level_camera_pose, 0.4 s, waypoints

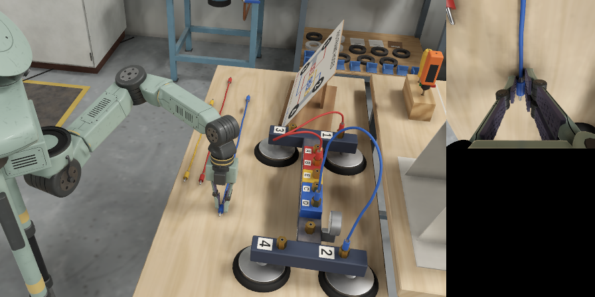R 10 1002 1001, 1 100 -9, 99 -2 -16, 13. Base. Camera 1023, 1 62 78, 100 -1 0
R503751500501600491599498484013 B500500500

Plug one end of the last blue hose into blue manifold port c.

R501738493510599489596487474000
